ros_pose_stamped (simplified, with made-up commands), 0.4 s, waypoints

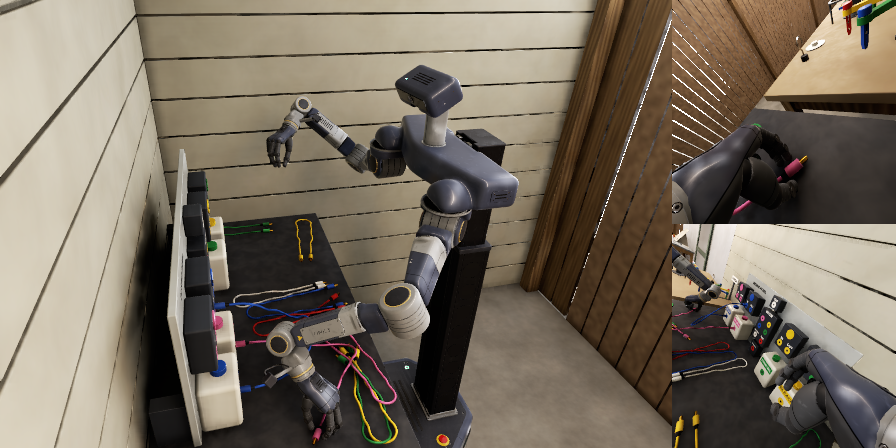R 409 -428 333, 12 33 -94, 76 58 30, 24, tips 15 27 124, 24 66 125, 6 67 126, -10 40 66, -21 39 59. L 459 443 16, 7 15 -99, 75 -66 -4, 27, tips 14 -26 125, 24 -67 126, 6 -67 125, -10 -41 66, -22 -39 59. Base. Camera 619 1153 1014, -22 -83 -51, -97 25 2
right_pose: {position: {x: 0.4089, y: -0.4283, z: 0.3334}, orientation: {x: -0.423, y: -0.888, z: -0.179, w: 0.015}}
right_gripper: {position: 0.0240}
right_thumb: {thumb_x: 0.0147, thumb_y: 0.0272, thumb_z: 0.1240}
right_index: {index_x: 0.0240, index_y: 0.0658, index_z: 0.1252}
right_middle: {middle_x: 0.0063, middle_y: 0.0665, middle_z: 0.1255}
right_ring: {ring_x: -0.0096, ring_y: 0.0401, ring_z: 0.0656}
right_little: {little_x: -0.0213, little_y: 0.0392, little_z: 0.0592}
left_pose: {position: {x: 0.4588, y: 0.4428, z: 0.0160}, orientation: {x: -0.908, y: -0.412, z: -0.063, w: 0.052}}
left_gripper: {position: 0.0266}
left_thumb: {thumb_x: 0.0144, thumb_y: -0.0257, thumb_z: 0.1245}
left_index: {index_x: 0.0237, index_y: -0.0674, index_z: 0.1256}
left_middle: {middle_x: 0.0060, middle_y: -0.0673, middle_z: 0.1251}
left_ring: {ring_x: -0.0098, ring_y: -0.0405, ring_z: 0.0659}
left_little: {little_x: -0.0216, little_y: -0.0391, little_z: 0.0594}
base: {forward: 0.0000, left: 0.0000, turn_left: 0.000}

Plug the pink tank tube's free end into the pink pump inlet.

right_pose: {position: {x: 0.4094, y: -0.4279, z: 0.3334}, orientation: {x: -0.423, y: -0.888, z: -0.179, w: 0.015}}
right_thumb: {thumb_x: 0.0149, thumb_y: 0.0270, thumb_z: 0.1240}
right_index: {index_x: 0.0240, index_y: 0.0654, index_z: 0.1252}
right_middle: {middle_x: 0.0062, middle_y: 0.0661, middle_z: 0.1255}
right_ring: {ring_x: -0.0096, ring_y: 0.0400, ring_z: 0.0657}
right_little: {little_x: -0.0214, little_y: 0.0389, little_z: 0.0592}
left_pose: {position: {x: 0.4589, y: 0.4431, z: 0.0153}, orientation: {x: -0.908, y: -0.412, z: -0.062, w: 0.053}}
left_gripper: {position: 0.0139}
left_thumb: {thumb_x: 0.0152, thumb_y: -0.0327, thumb_z: 0.1246}
left_index: {index_x: 0.0237, index_y: -0.0591, index_z: 0.1257}
left_middle: {middle_x: 0.0060, middle_y: -0.0608, middle_z: 0.1251}
left_ring: {ring_x: -0.0098, ring_y: -0.0406, ring_z: 0.0660}
left_little: {little_x: -0.0211, little_y: -0.0391, little_z: 0.0592}
base: {forward: -0.0001, left: 0.0001, turn_left: 0.000}
